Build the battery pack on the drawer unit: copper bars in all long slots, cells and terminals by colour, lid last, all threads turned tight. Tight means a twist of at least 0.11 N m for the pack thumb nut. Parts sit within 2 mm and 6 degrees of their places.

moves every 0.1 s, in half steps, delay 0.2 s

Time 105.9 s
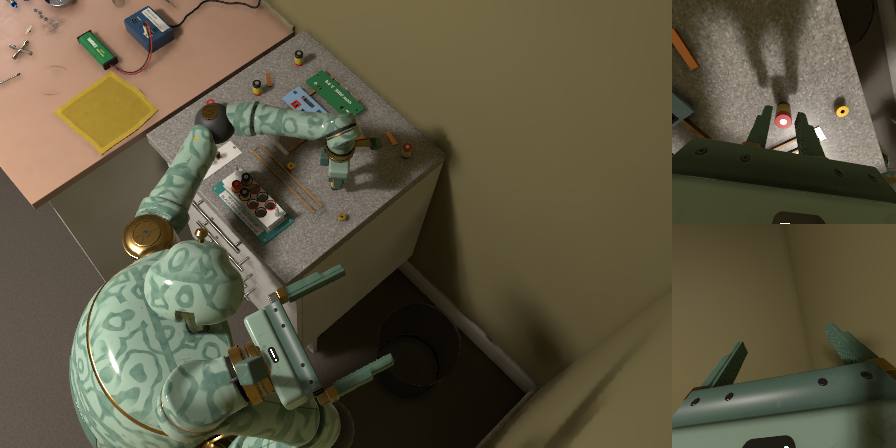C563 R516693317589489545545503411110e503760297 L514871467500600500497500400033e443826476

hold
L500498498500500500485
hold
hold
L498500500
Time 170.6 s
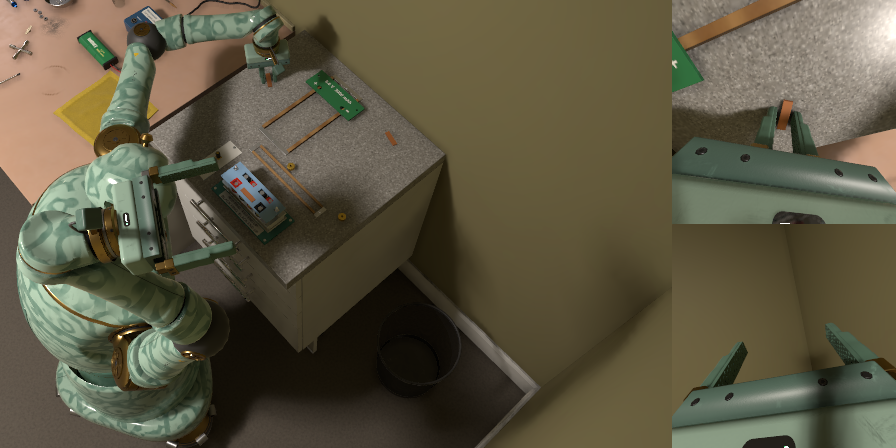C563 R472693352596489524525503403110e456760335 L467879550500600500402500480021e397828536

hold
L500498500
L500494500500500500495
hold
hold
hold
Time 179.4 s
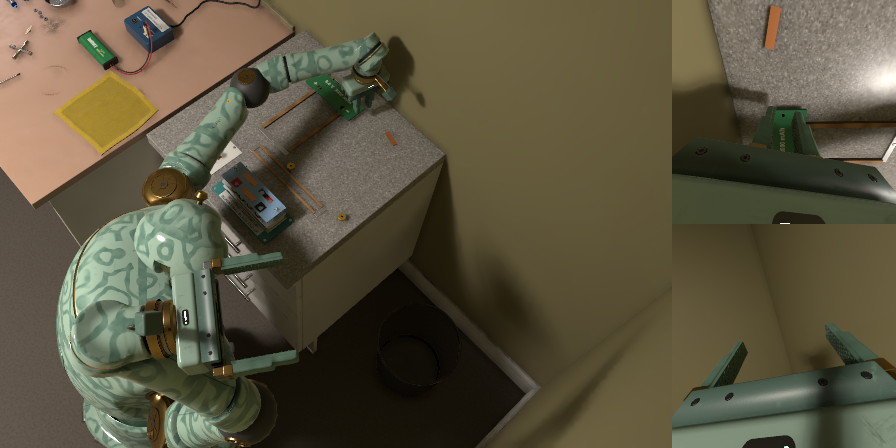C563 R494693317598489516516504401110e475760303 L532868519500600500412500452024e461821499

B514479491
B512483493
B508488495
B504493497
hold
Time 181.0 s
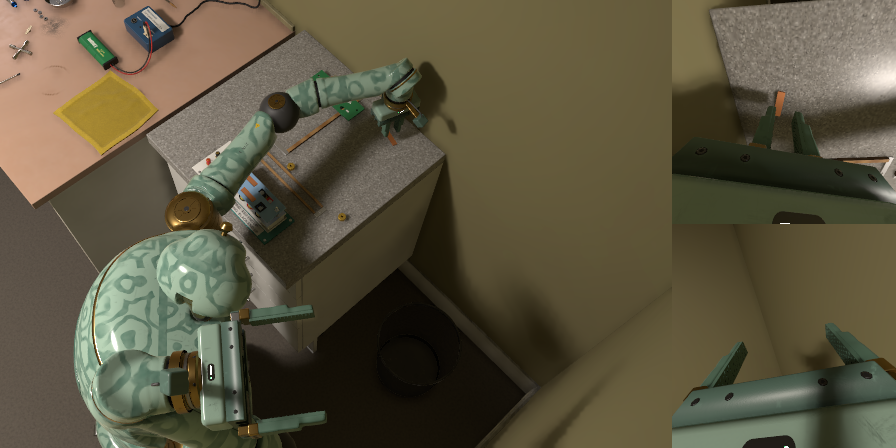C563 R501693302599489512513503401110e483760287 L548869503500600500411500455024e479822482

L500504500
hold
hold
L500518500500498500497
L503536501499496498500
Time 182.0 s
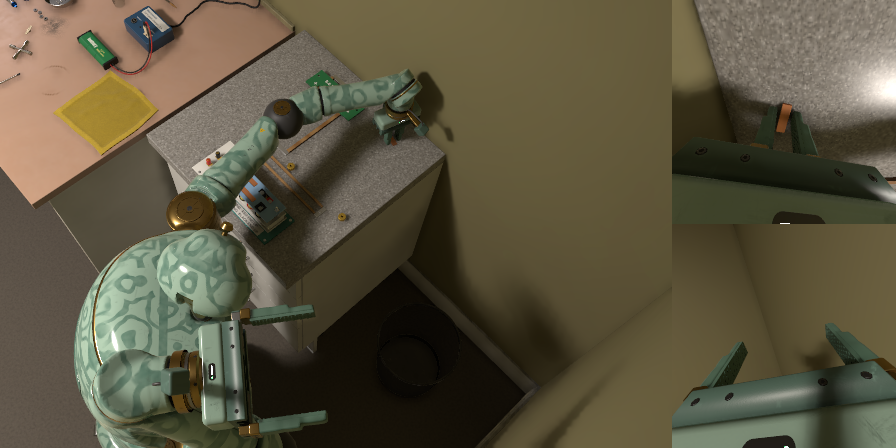C563 R502693302599489512513503401110e483760287 L550879503500600500411500454021e481827481

hold
L497498499
L499494498500500500495
L500494500
hold
hold
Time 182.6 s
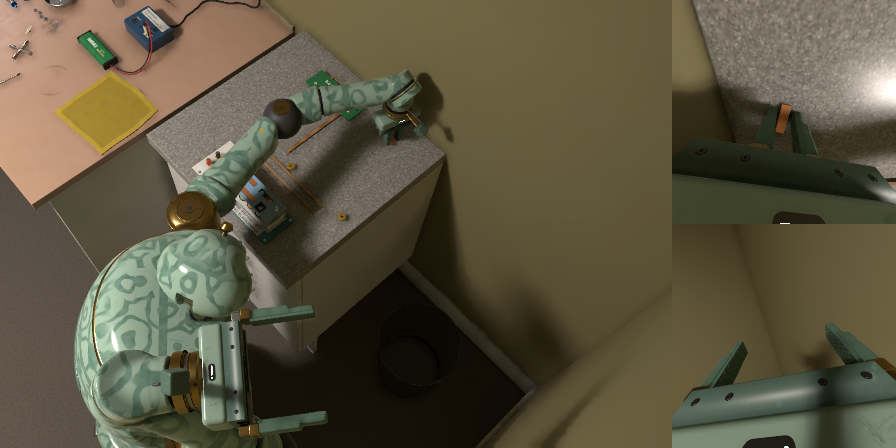C563 R502693302599489512513503401110e483760287 L550879503501600500411500454016e481827481

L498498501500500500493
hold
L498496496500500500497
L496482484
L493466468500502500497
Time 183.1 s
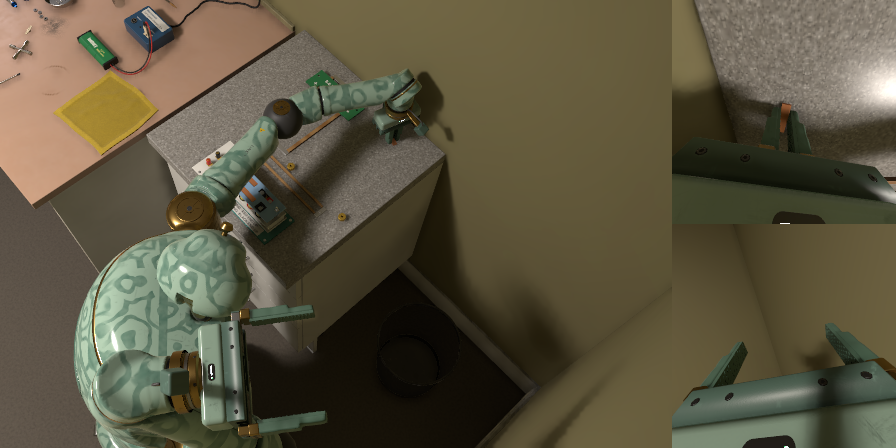C563 R501693302599489512513503401110e483760287 L550879503500600500411500454011e481826481

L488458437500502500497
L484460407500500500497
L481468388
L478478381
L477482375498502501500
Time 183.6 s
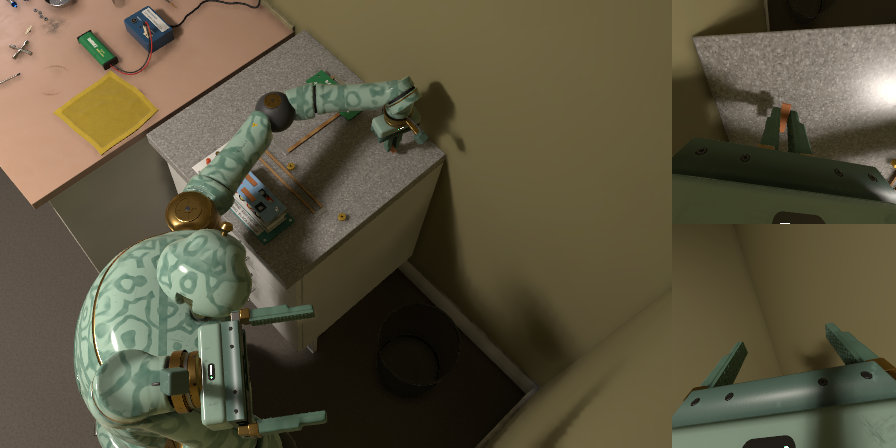C563 R501693302599489512513503401110e483760287 L548871490501600500411501455012e476823484

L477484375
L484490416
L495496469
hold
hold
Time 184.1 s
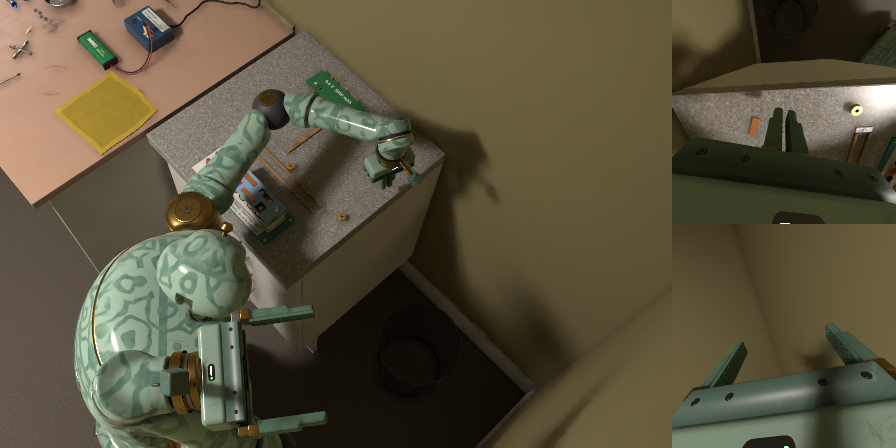C563 R501693302599489512513504401110e483760287 L542866461501600501411501455006e475823485

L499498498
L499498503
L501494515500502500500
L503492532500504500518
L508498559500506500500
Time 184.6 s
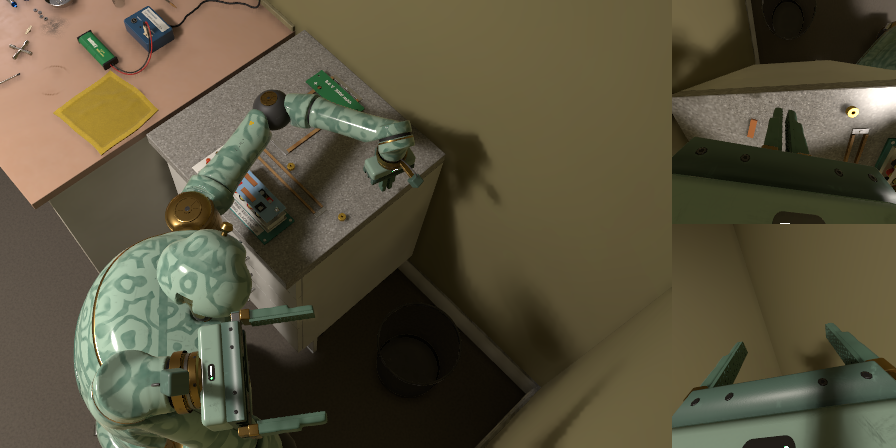C563 R501693302599489512513504401110e483760287 L542866461500600500411500455006e475823484

L510510578500508500500
L510516578500508500500
L509518565500508500500
L504522538
L502526517502502499500
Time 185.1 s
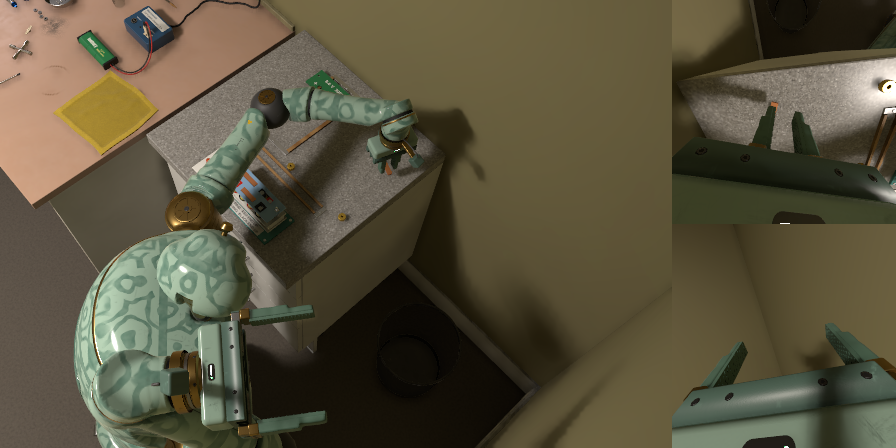C563 R501693302599489512513503401110e483760287 L545868476500600499408500461024e474822485

L500516504
hold
hold
L498518501500500500497
L498538501
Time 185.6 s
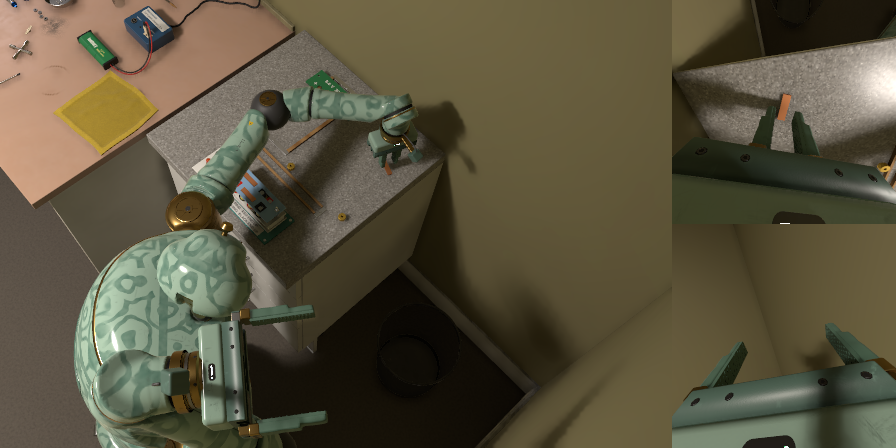C563 R502693302599489512513503401110e483760287 L546872482500600500407500463024e474824485

L500536500
L500522500
L499510498
hold
hold
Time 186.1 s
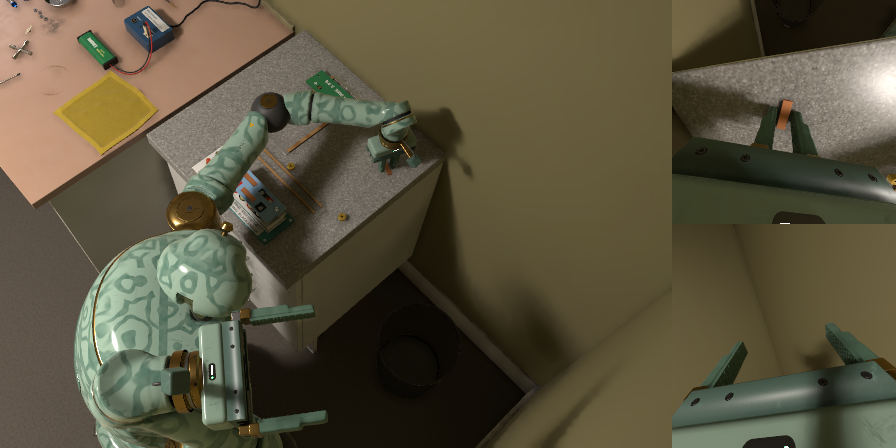C563 R502693302599489512513503401110e483760287 L546879482500600500407500463021e473827486

hold
L497498499
L498494501500502500495
L500494500
hold
hold
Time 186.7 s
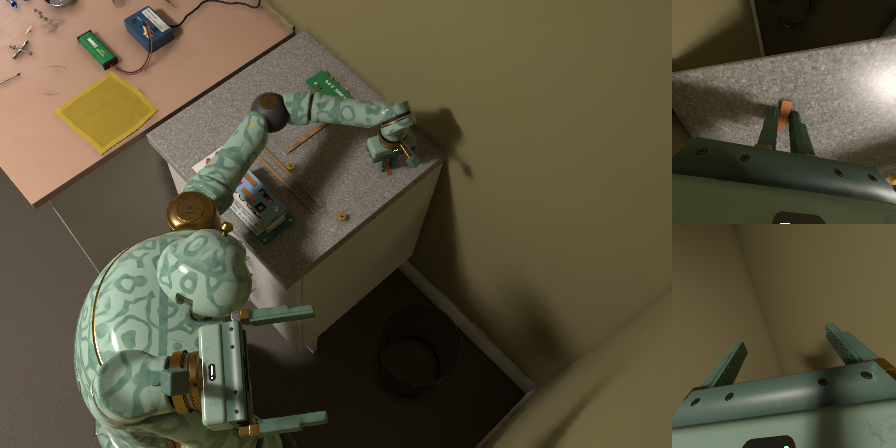C563 R502693302599489512513503401110e483760287 L545879482500600500407500464016e473827486

L500498500500500500492
hold
L496496497
L489482488
L480464474500498500497
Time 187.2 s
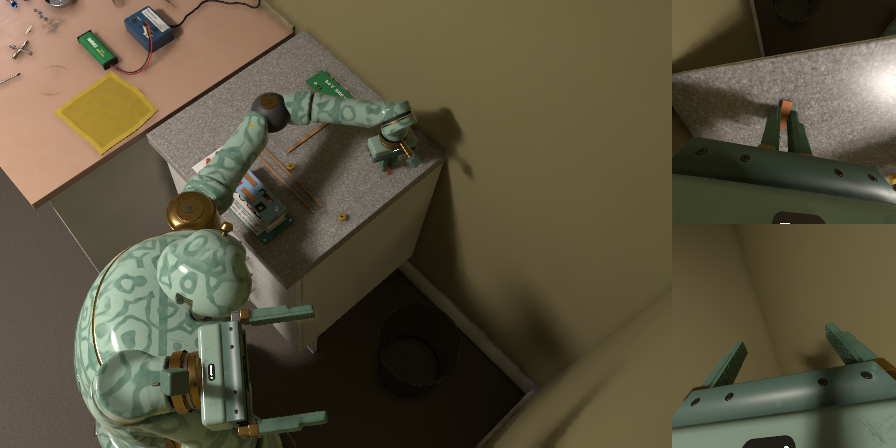C563 R501693302599489512513503401110e483760287 L546879482500600500407500464011e474827486

L461454450500498500504
L443452428500496500500
L433460413
L429468404499496503500
L427472400498496501500
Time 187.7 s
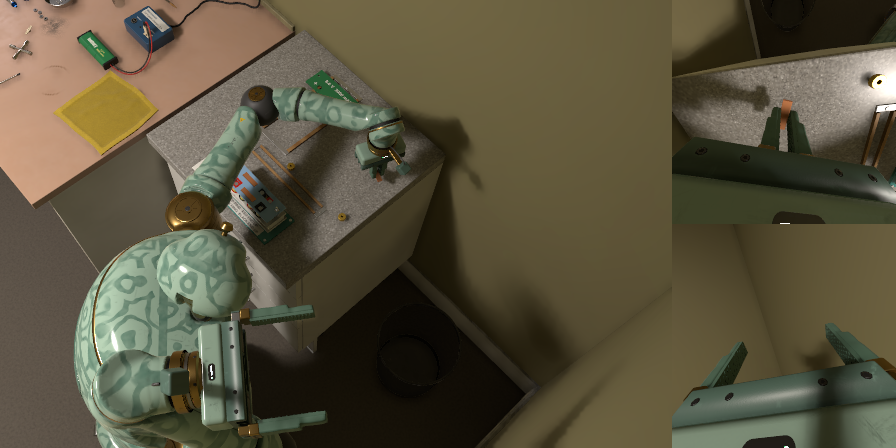C563 R501693302599489512513503401110e483760287 L536869470501600501408501462011e468824488

L425472401498496501500
L423472402496496502500
L427472405497496504500
L438472417499496503500
L452472437
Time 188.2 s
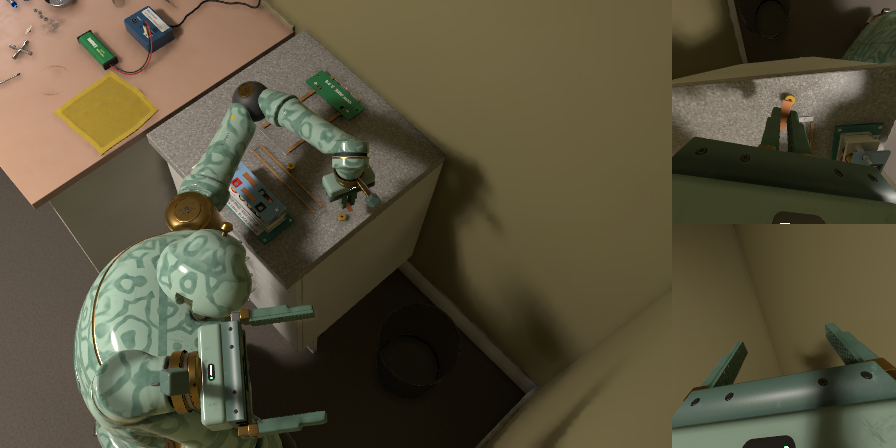C563 R501693302599489512513503401110e483760287 L517861444501600501409501458011e463823490

L472480463498498501500
L486488482
L496494493
hold
hold
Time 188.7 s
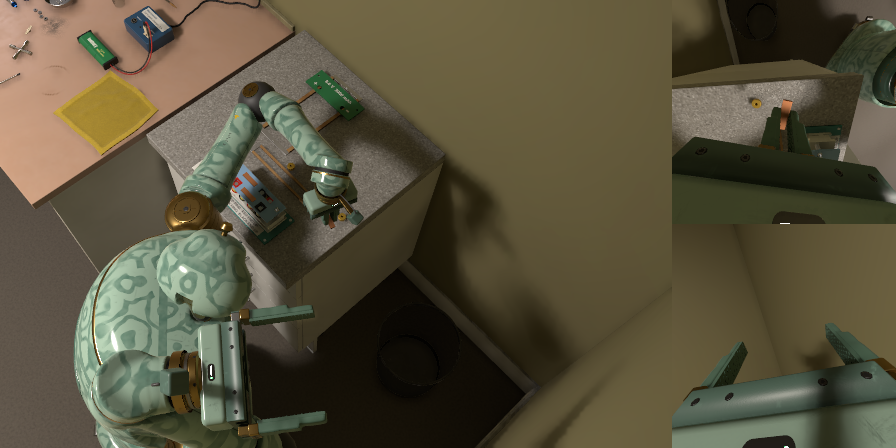C563 R501693302599489512513503401110e483760287 L508856432500600500410500457011e467821488

hold
B499500504
B496498517
B492496535
L496498502 B489493550
B486492560
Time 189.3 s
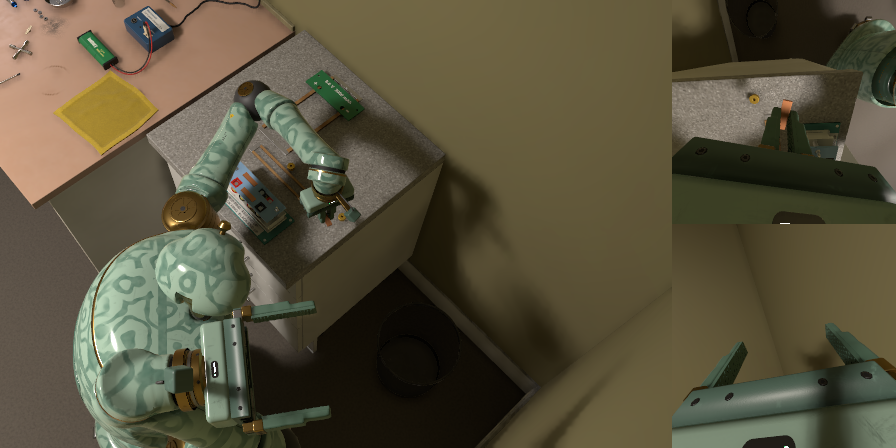C563 R503693305598489516516504401110e484760288 L505856435500600500411500454011e464821489

B485492564
B486492562
B488493553
B491495540
B495498522
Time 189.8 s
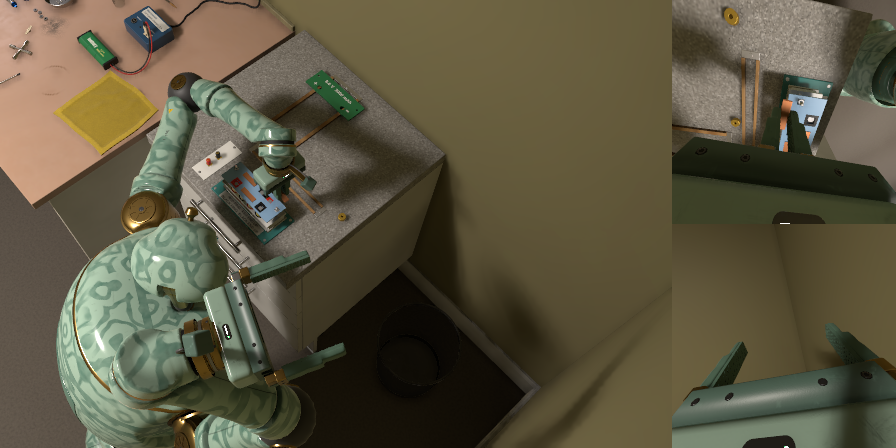C563 R504693322592489537537503407110e490760301 L477856450500600500424500435011e427821493

hold
hold
hold
hold
hold
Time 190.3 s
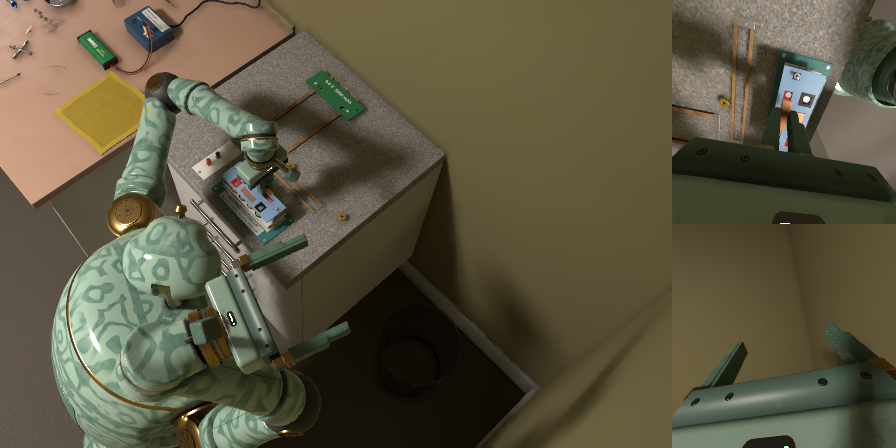C563 R504693327590489542542503410110e491760306 L470856452500600500427500431011e414821493

hold
hold
L502506498
L502516498500502500500
L502524498
L502526498
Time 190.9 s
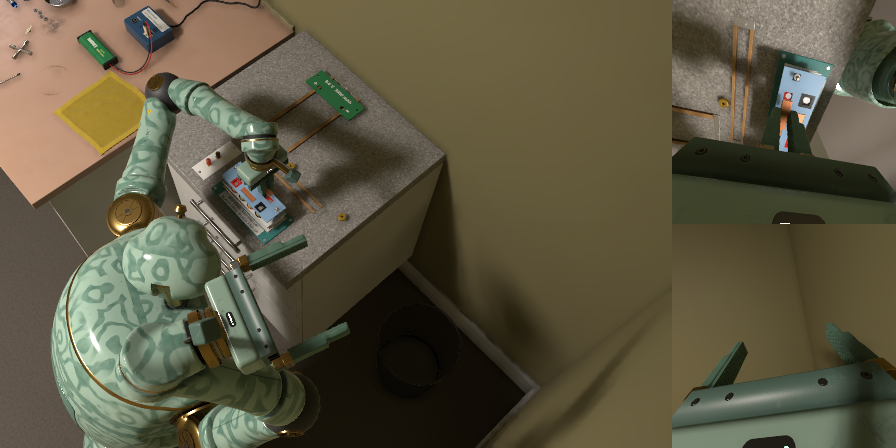C563 R504693326590489542542503410110e491760306 L470857452500600500427500431011e414821493

L500516498
hold
hold
L500502498502500488500
L500504498502500477500
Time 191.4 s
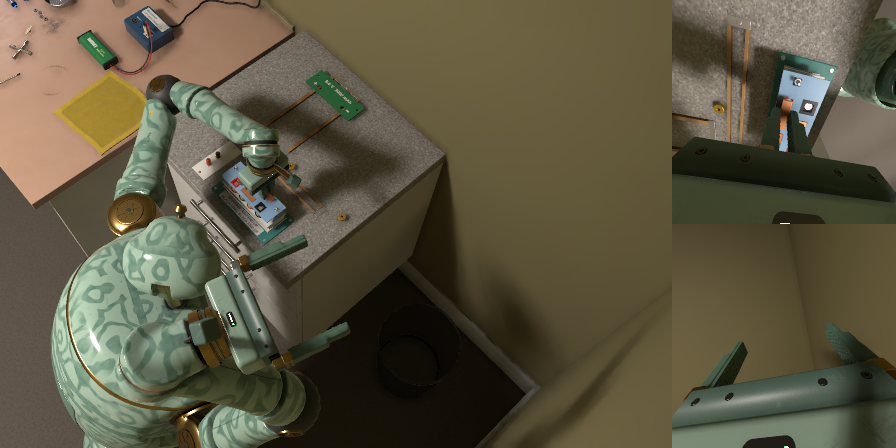C563 R504693326590489542542503410110e491760306 L471862452500600500427500432011e414823493

L498504498501500482500
L498504498
L498504500
L494502501500500502500
L494502501499500506500
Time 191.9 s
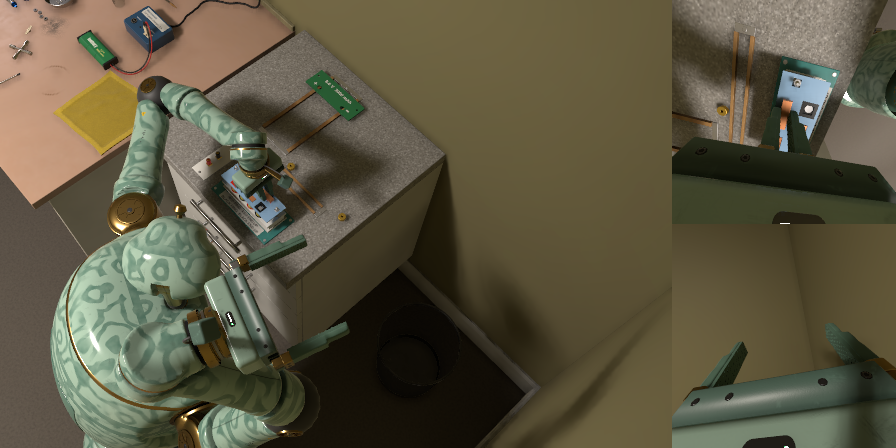C563 R504693326590489542542503410110e491760306 L471863451511599502427509432011e409825494

L498502498498500512500
L500502500499500516500
L502502500498500514500
L500502500
hold
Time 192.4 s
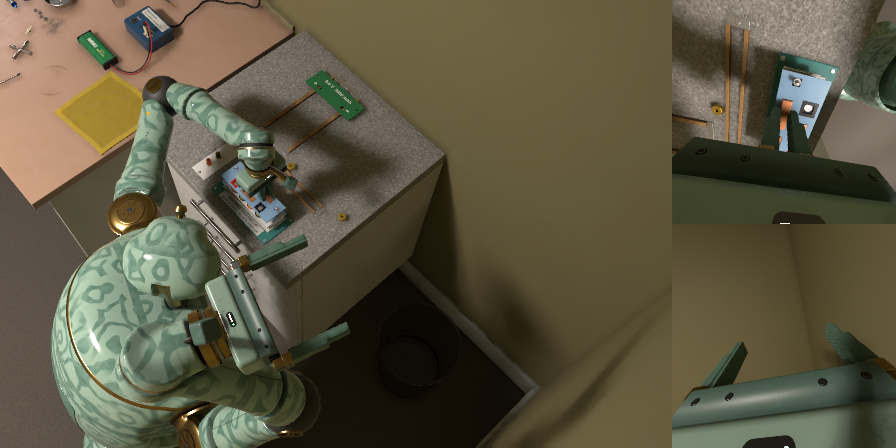C563 R504693326590489542542503410110e491760306 L470864452502600500427502432011e412824494

hold
L500500500500500500510
L500500500500500500505
hold
hold
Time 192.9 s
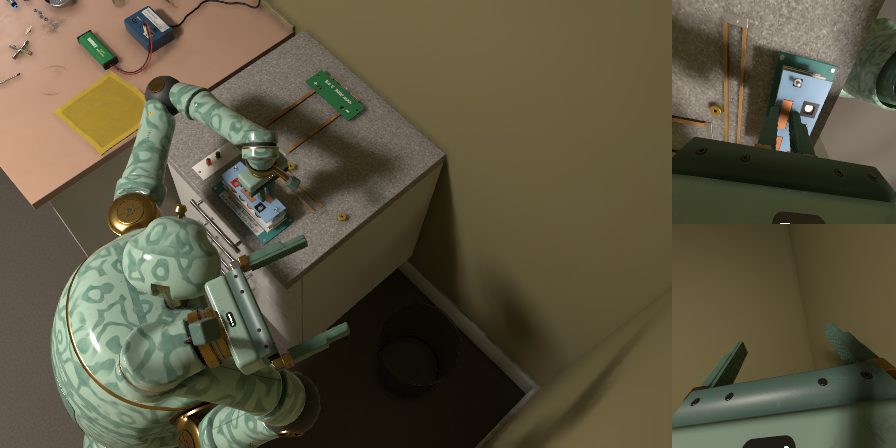C563 R504693326590489542542503410110e491760306 L470864452500600500427500432021e413824493

L498492500500498500500
L496476503500496500500
L487470508500486500500
L473478521500470500500
L457488533500450500508
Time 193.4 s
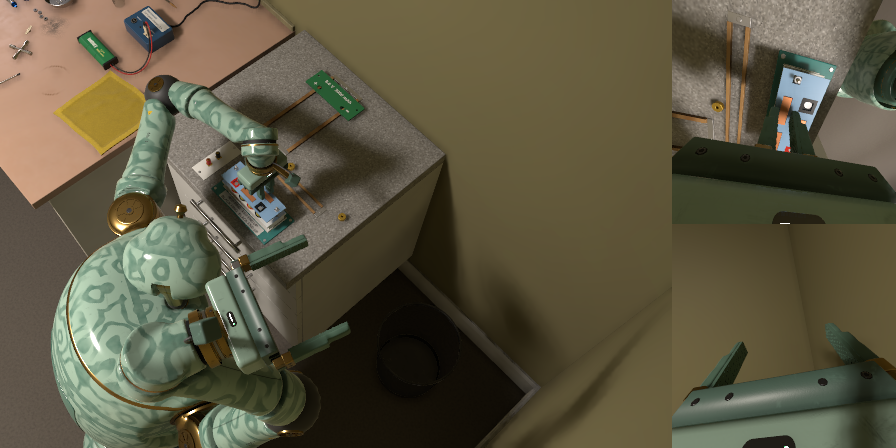C563 R504693327590489542542503410110e491760306 L470861452500600500429500430016e413823493

L442490544500434500500
L435492551500426500500
L432496554500422500500
L431498552500420500500
L431498552500420502500
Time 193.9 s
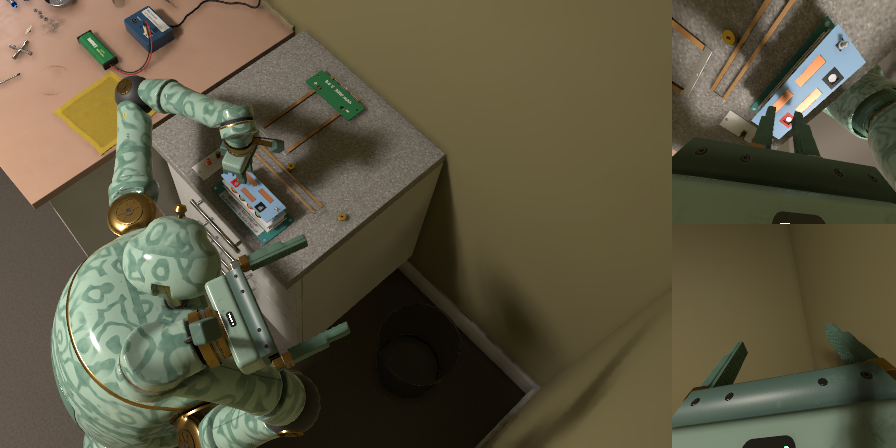C563 R504693326590489542543503410110e491760306 L456858463500600499476499403024e396824493

L433506551500422502500
L434518553500422502500
L439530548500430502500e426518465
L450536539502442500500
L467538524502460500500
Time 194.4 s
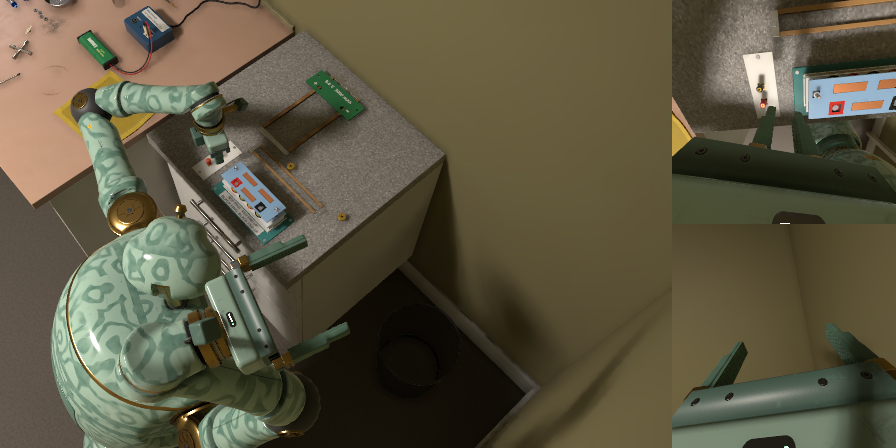C563 R504693326590489542543503410110e491760306 L438860477500600499548499412024e372827486

L482536513500480500500
L493526505500492500500
hold
hold
hold
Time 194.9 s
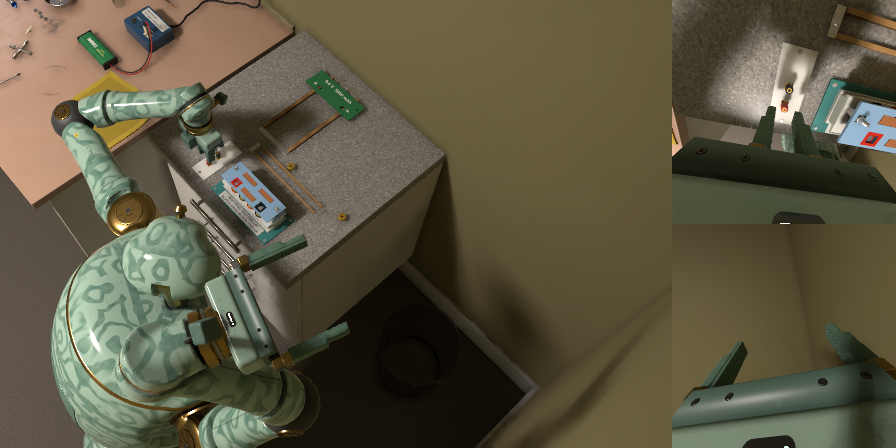C563 R504693327590489542542503410110e491760306 L432869482501600499569499427024e361831480

L500514498500486502497
L502530498500472502500
L502538498500474500500
L500538498500486498500
L500528498
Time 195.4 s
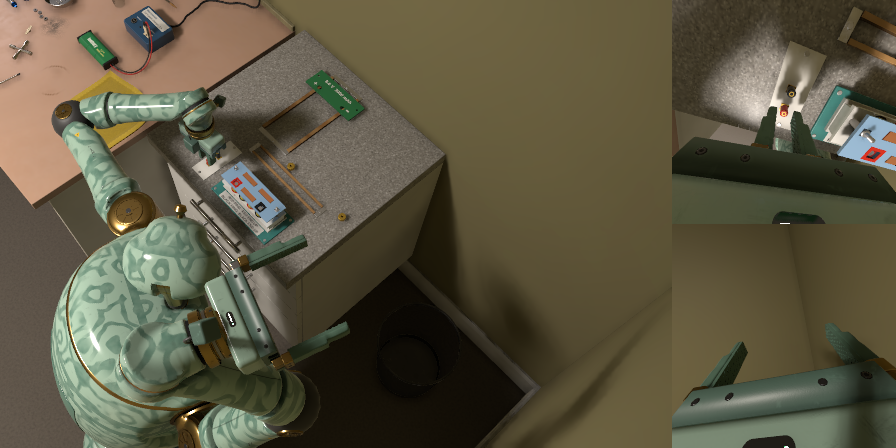C563 R504693327590489542542503410110e491760306 L432873481500600500577500436021e362831480

L500516500
L500506500
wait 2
L500498500
L500496502500500500495
hold
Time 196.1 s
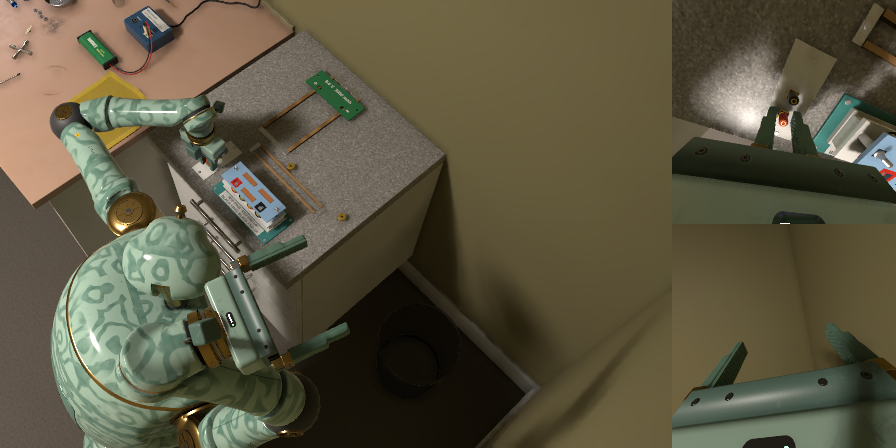C563 R504693326590489542542503410110e491760306 L432878481500600500580500439021e361832479

L498496500502500500493
hold
L500498498500500500497
hold
L500496498500502500497
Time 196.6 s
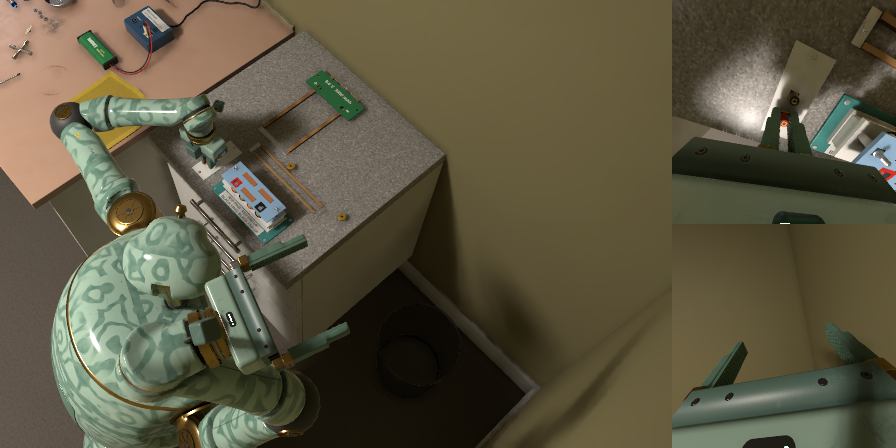C563 R504693326590489542542503410110e491760306 L432878482500600500580500439011e360832479

L503482495500510500497e507504505
L509464491500520500497
L516444483500540500504
L522432474500560500500
L527438467500572500500
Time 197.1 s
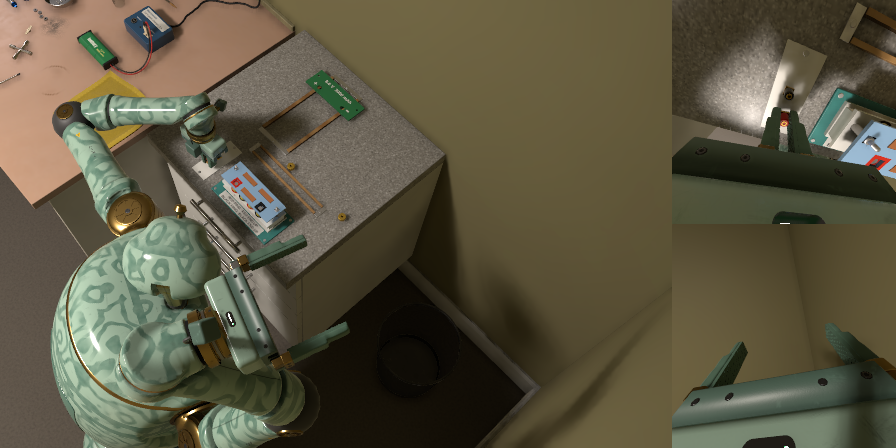C563 R504693327590489542542503410110e491760306 L433874481500600500575500434011e362832480

L531450465500578502500
L533460464500582502500
L533468464498582500500
L531482465498582500500
L531494465500580500500
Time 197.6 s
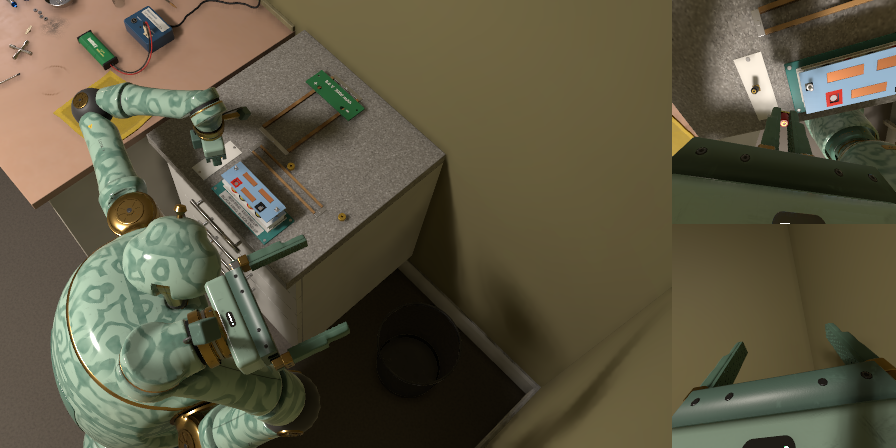C563 R504693327590489542542503410110e491760306 L441859472500600501518501402011e374827487

L531500465500580500500
L529500467500578500500
L526504472500566500500
L519510479498550500500e525492506
L510520486498530498500
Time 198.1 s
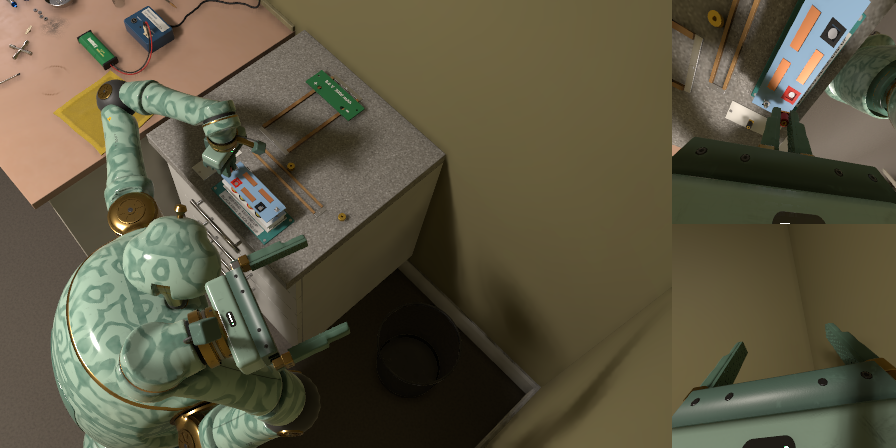C563 R504693326590489542542503410110e491760306 L449857463500600501446500416011e387826491

L503524493500512498500
L500518498
L500504500500500500500
L500498500
hold
